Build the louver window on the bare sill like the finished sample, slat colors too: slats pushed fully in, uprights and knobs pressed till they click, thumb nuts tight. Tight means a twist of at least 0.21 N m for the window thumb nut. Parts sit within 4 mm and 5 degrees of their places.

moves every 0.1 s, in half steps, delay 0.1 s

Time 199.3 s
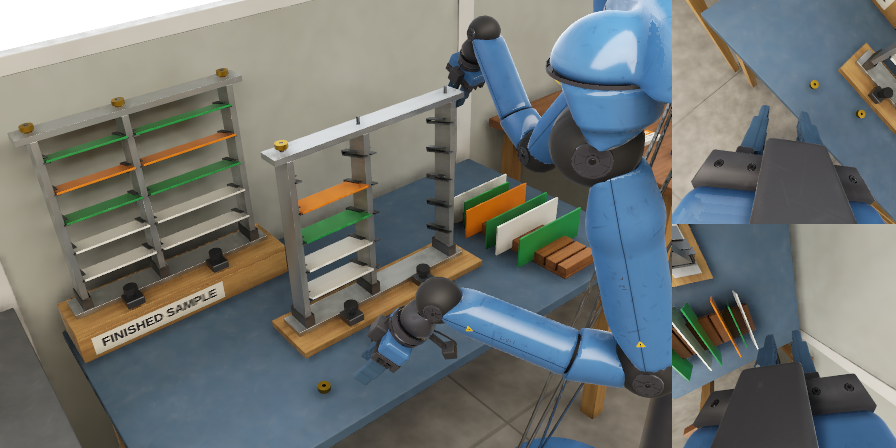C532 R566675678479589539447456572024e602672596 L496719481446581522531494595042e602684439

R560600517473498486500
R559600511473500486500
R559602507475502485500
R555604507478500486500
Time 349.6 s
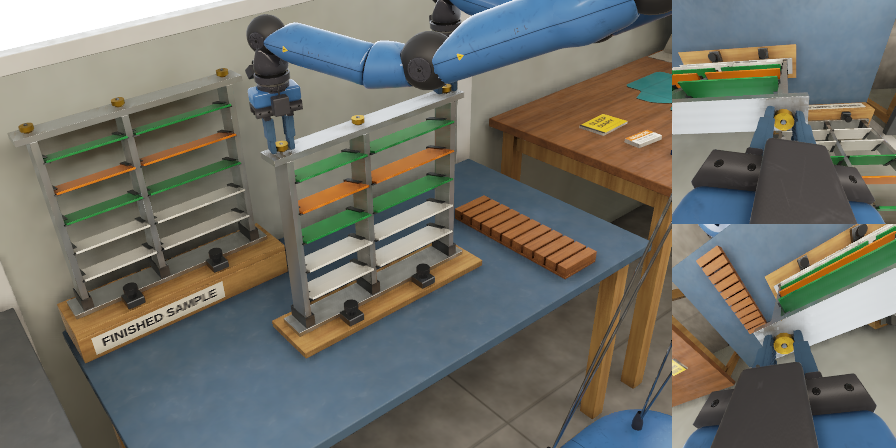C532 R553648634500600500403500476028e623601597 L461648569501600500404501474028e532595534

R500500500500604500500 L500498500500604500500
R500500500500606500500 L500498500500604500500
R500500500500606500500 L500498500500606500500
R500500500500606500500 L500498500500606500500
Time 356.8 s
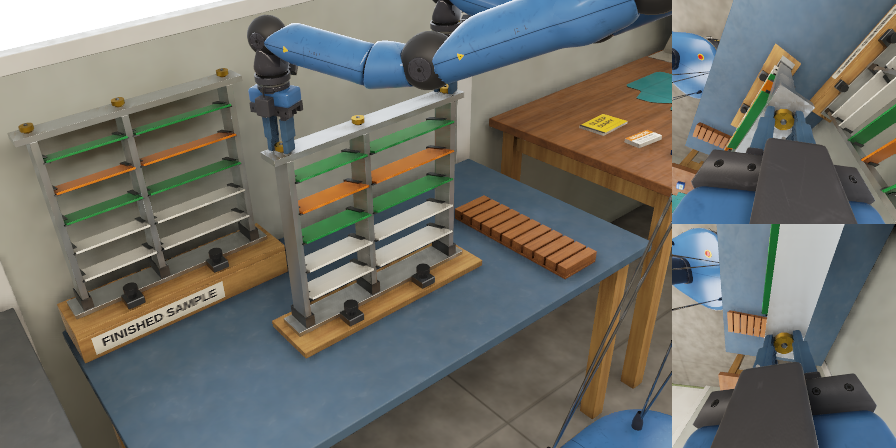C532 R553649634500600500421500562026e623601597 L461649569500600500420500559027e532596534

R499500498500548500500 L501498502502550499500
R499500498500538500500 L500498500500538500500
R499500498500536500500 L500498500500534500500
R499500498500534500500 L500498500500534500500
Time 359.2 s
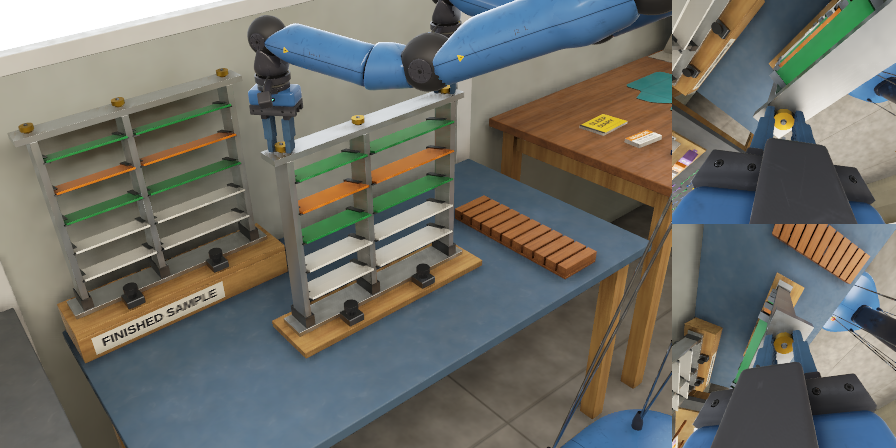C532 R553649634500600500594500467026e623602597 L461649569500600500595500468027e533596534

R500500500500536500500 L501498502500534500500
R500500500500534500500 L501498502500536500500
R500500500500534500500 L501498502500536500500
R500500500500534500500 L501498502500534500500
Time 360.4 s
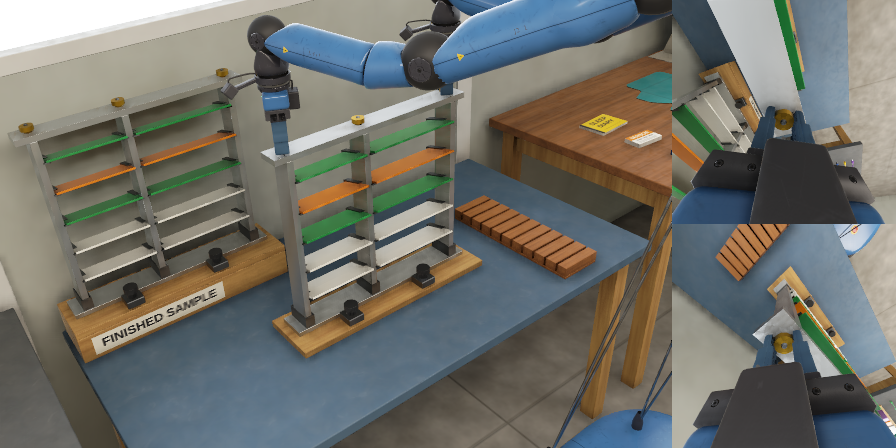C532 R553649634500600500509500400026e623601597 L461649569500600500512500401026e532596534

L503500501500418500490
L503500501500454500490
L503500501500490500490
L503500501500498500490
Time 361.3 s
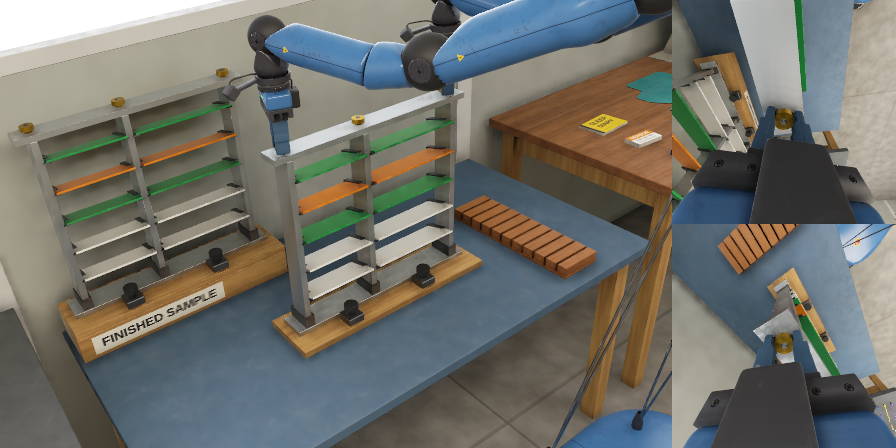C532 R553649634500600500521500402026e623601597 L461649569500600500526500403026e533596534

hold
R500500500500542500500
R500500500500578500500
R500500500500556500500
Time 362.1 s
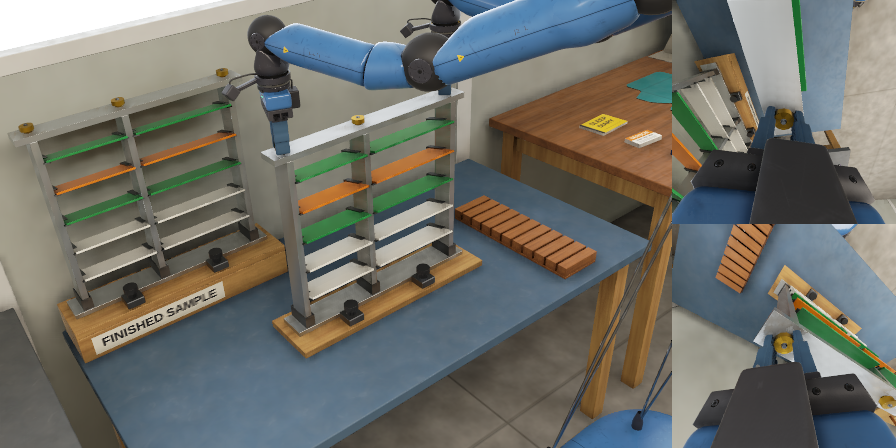C532 R553649634500600500484500401026e623601597 L461649569500600500525500403026e533596534

R500500500500410500500
R500500500500396500500
R500500500500396500500
R503500501500398500500
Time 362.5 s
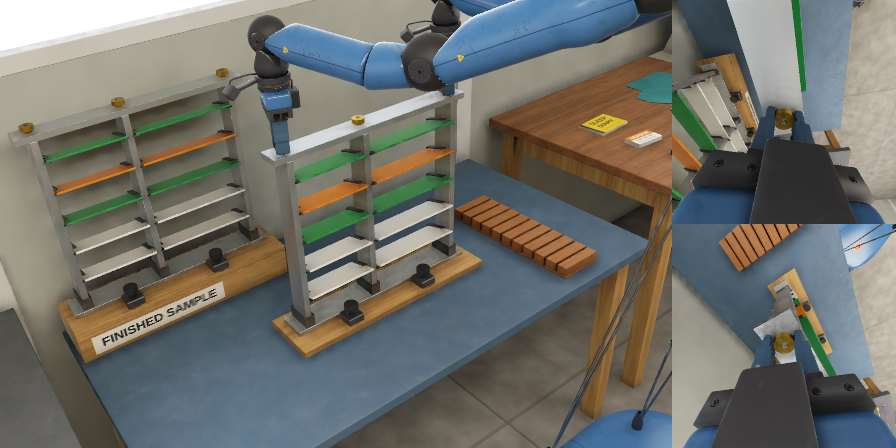C532 R553649634500600500537500407037e623601597 L461649569500600500525500403026e533596534

R503498501500398500500
R500498500500396500500
R500498500500396500483
R502500499499398498500
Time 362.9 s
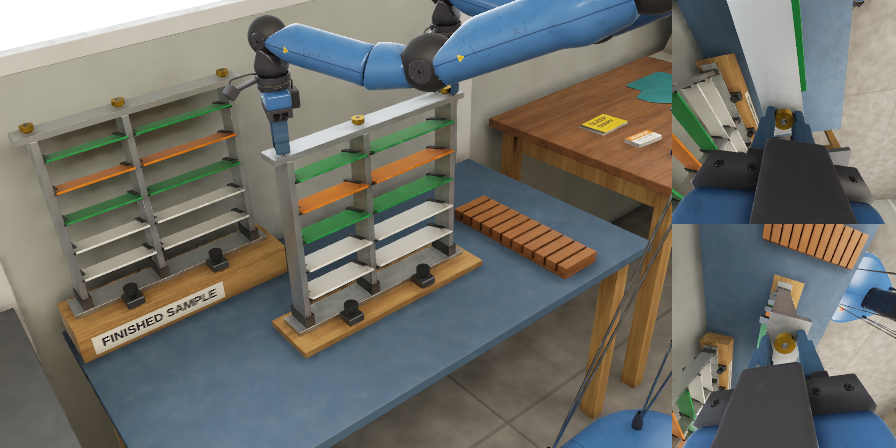C532 R553649634500600500588500452037e623602597 L461649569500600500524500403026e533596534

R503500501499406498500
R500498500500442500500
R498498501501480502500
hold
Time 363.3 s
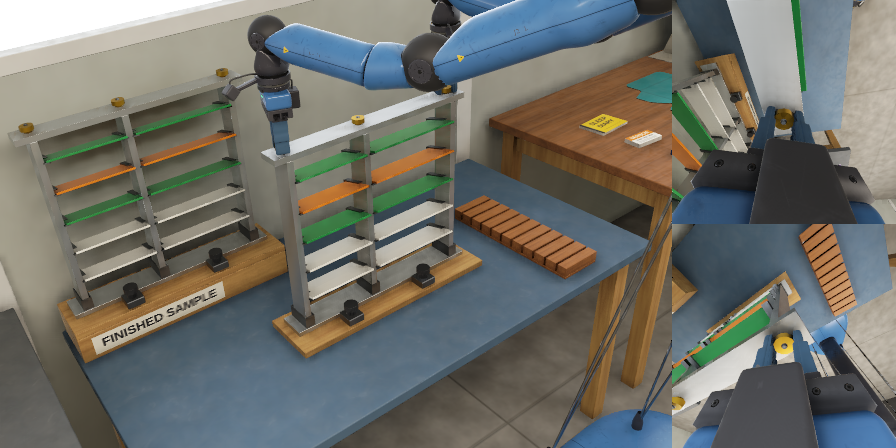C532 R553649634501600500597499524026e623601597 L461649569500600500524500403026e533596534

hold
hold
hold
R498498501500544500490
R498498501501590502500
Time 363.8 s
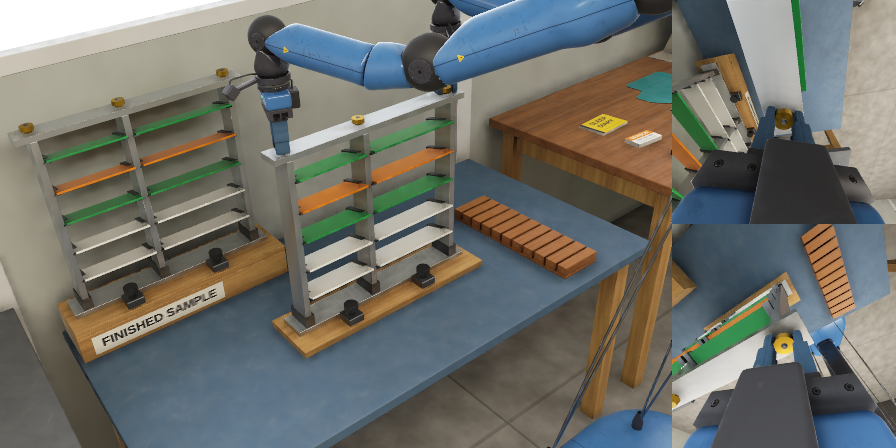C532 R553649634501600500597499526026e623602597 L461649569500600500524500403026e533596534

R500498500501606502500
R500498500501602502500
R500498500501576502500
R500500500500480500500 L502498499500500500500
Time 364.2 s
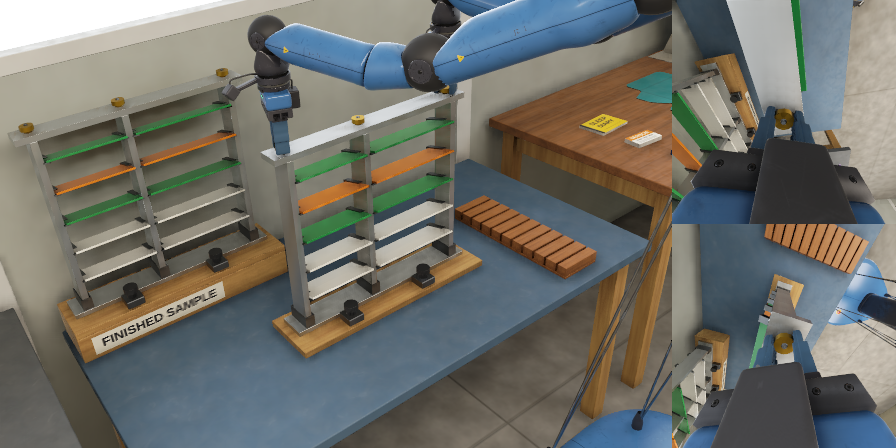C532 R553649634500600500587500451027e623602597 L461649569500600500524500403026e533596534

hold
hold
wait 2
R503500501500504500500
R503500501500510500500
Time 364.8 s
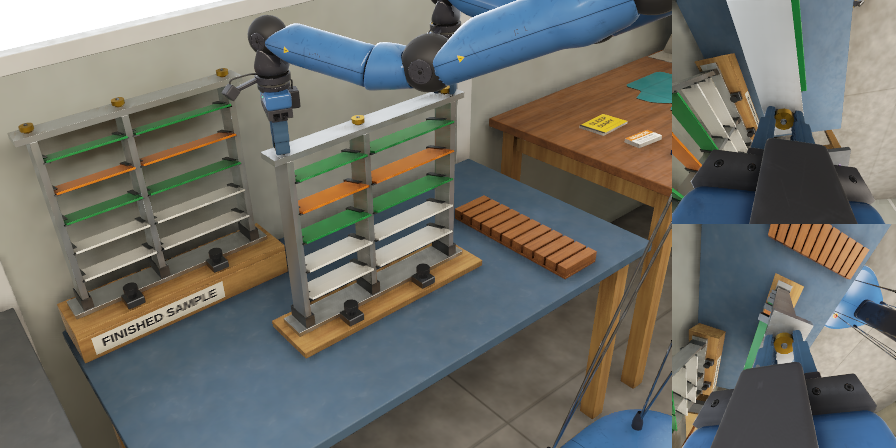C532 R553649634500600500593500464026e623602597 L461649569499600500524500403026e533596534

hold
hold
R500500500500504500500
hold
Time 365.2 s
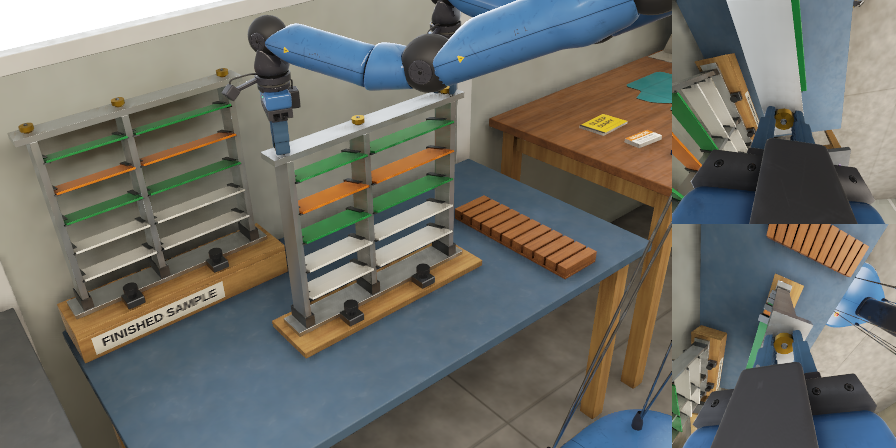C532 R553649634500600500592500461026e623602597 L461649569499600500524500403026e533597534

hold
R502500499500504500516 L500498500500500500516
hold
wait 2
R500498500 L502500499
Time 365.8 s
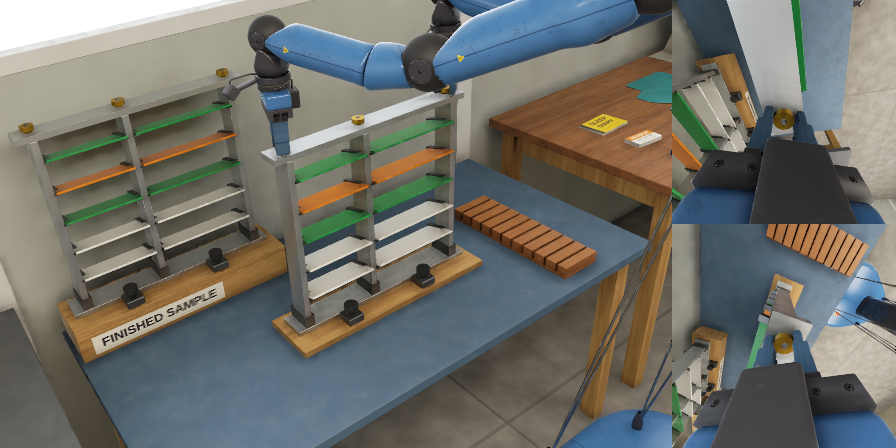C532 R553649634501600500592500460033e623602597 L461649569499600500524500403038e533596534

hold
R500492500 L500494500
R502484499 L500482500
R504474505 L500472500501500502500
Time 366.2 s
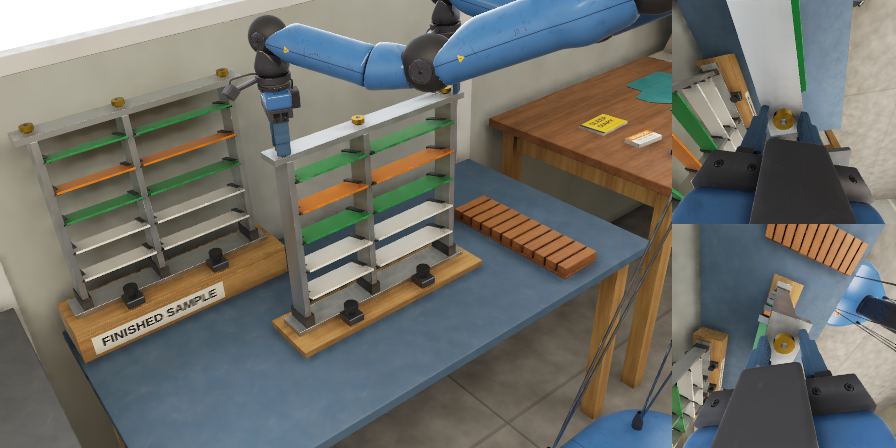C532 R553649634501600500591499459042e623601597 L461649569499600500524500403042e533596534

R506468513503500501500 L499466498504498503500
R516474528505504502500 L494470492506494508500
R532490551508508503500 L489482483510488515500
R548512561513510505500 L493494472512486521500
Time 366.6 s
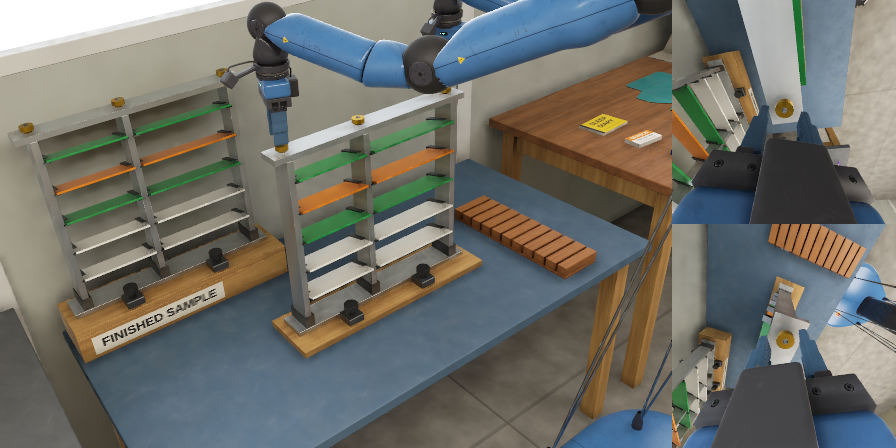C532 R555643637500600502591501458042e623601598 L460642569496600503526503404042e533598533

R555532553514510506500 L508496462510484524500
R563554534513512509500 L533498459503484525500
R569570513512514512500 L560502464498488523500
R574578501511514513500 L582512477496492520500
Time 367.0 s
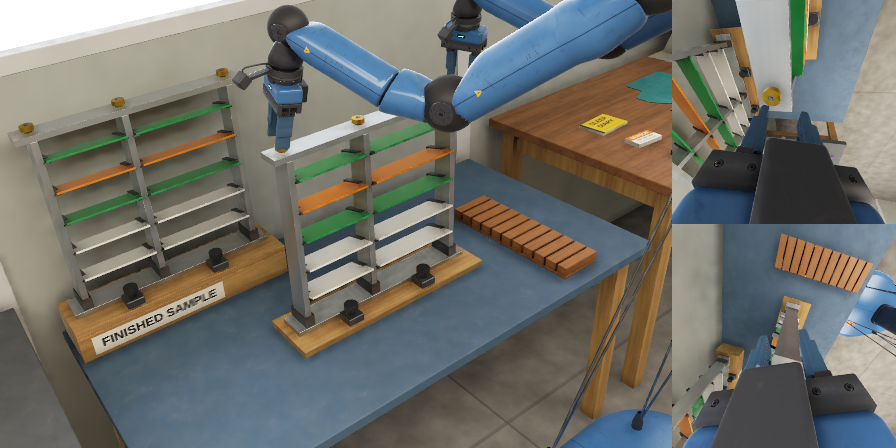C532 R566649648495599512587510451042e634614599 L462641561478597508536515408042e542615526

R581578502510514515500 L598524492495494518500
R586574502510514515500 L605534504495498516500
R590566502508514516500 L604542516497504513500
R593562499508512516500 L601548520501506511500
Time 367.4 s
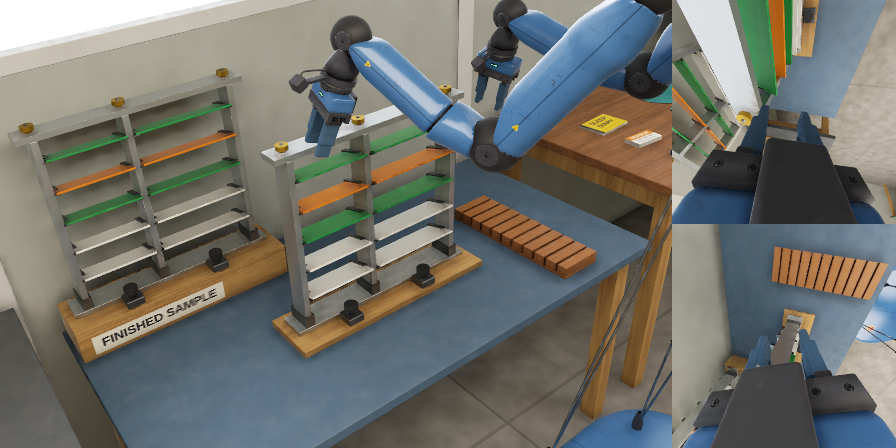C532 R582665649487597520580522444042e653633591 L479644558465593505538519409042e563633522

R594562492507508514500 L599550520503508510500
R589558485504506513500 L598552519506512508500
R584552485504508513500 L598554514512514507500
R571544490505508511500 L599556511516514505500
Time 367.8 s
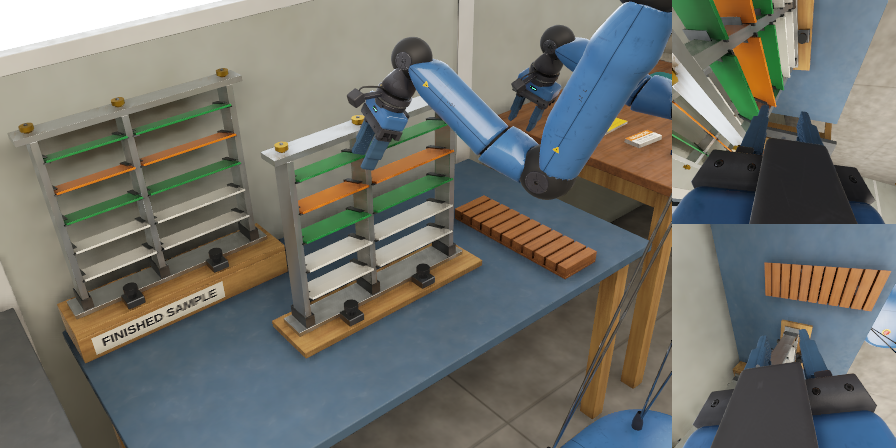C532 R605680647476593526571535439042e675645578 L505656563456589509529524407042e584644515

R555532495506506508500 L600556509517516503500
R537520498503506505500 L599554507516518501500
R518512500 L600554504516522501500
L597550502516524501500
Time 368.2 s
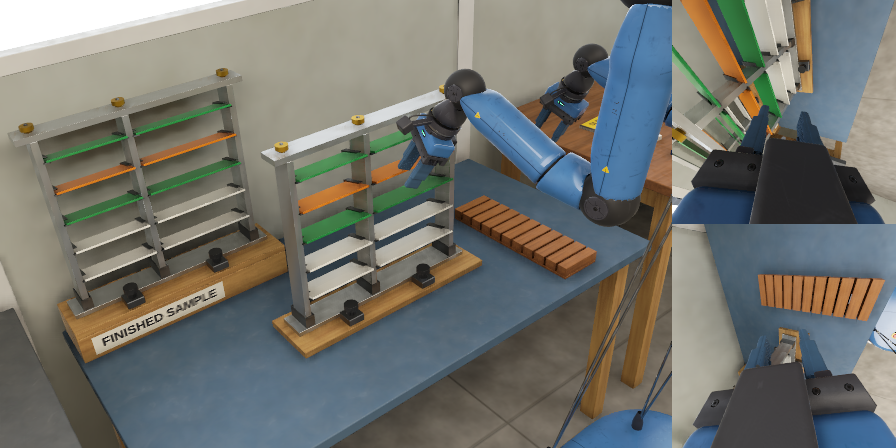C532 R617687646471591531566542437042e686648568 L524667565455586523519534408042e605648498

L594542501514524502500
L580532499512520501500
L561524497509516500500
L539514499505512502500
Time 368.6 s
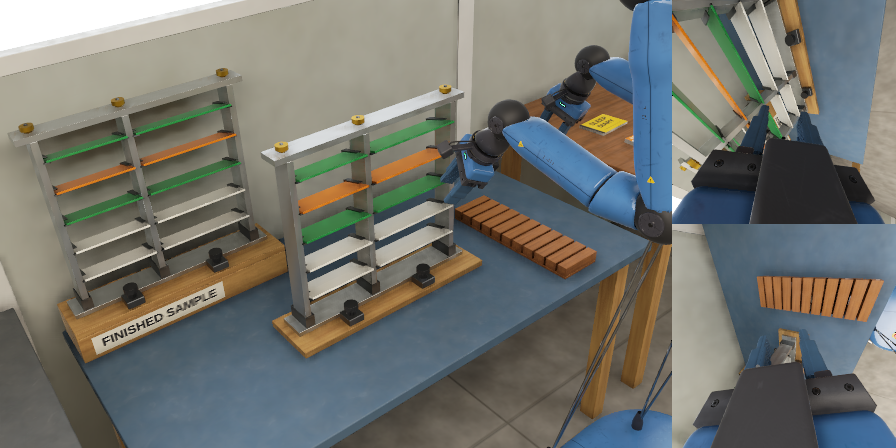C532 R618688646471591531565542436042e687648568 L547678565460582541501545411042e620646480

R500500500 L520508499503506501500
hold
hold
L500500500
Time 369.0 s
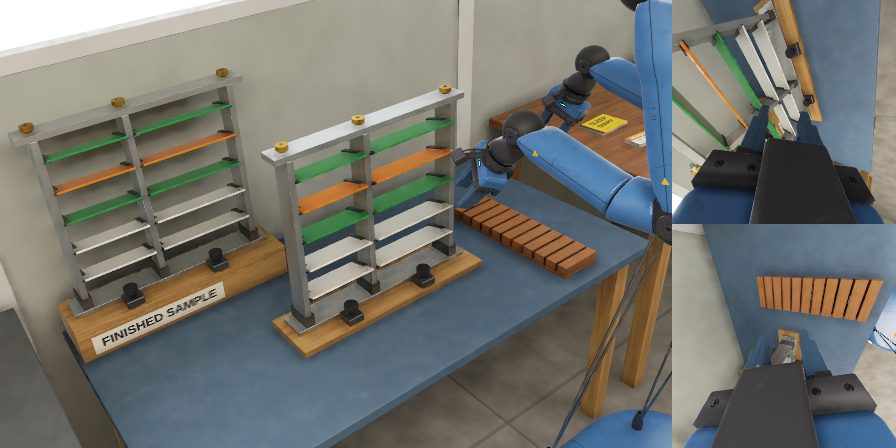C532 R618688646471591531565542436042e687648568 L553680565462581545496548412042e623644475

hold
hold
hold
hold
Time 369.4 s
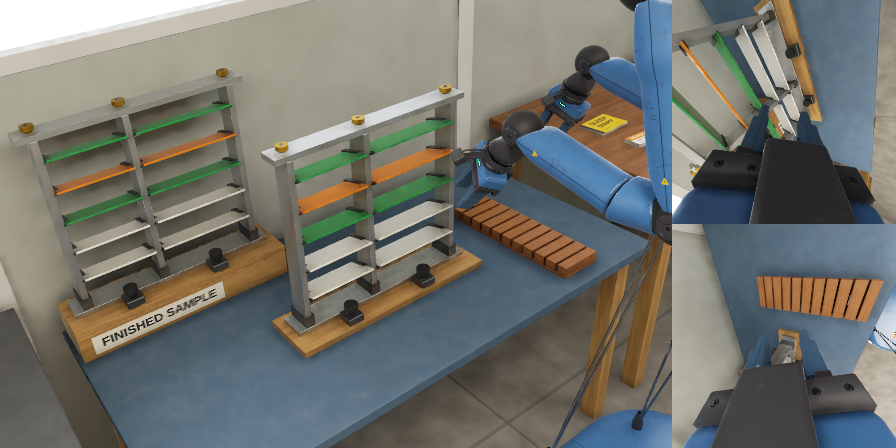C532 R618688646471591531565542436042e687648568 L553680565462581545496548412042e623644475

hold
hold
hold
hold
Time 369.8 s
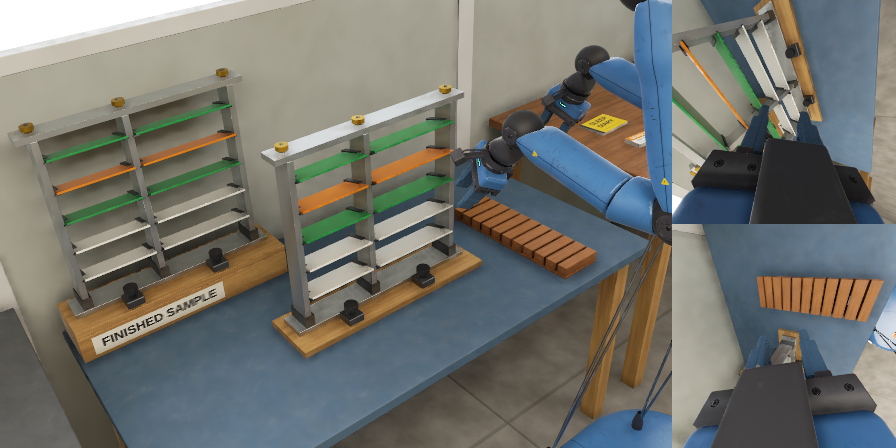C532 R618688646471591531565542436042e687648568 L553680565462581545496548412042e623644475

hold
hold
hold
hold
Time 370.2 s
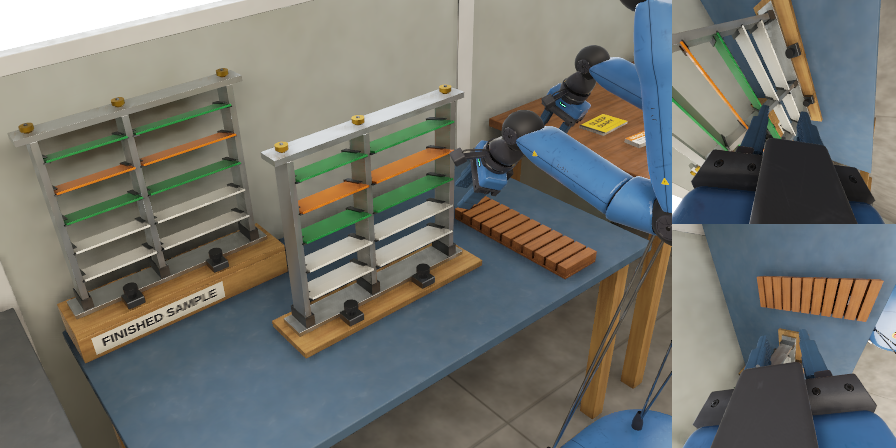C532 R618688646471591531565542436042e687648568 L553680565462581545496548412042e623644475

done
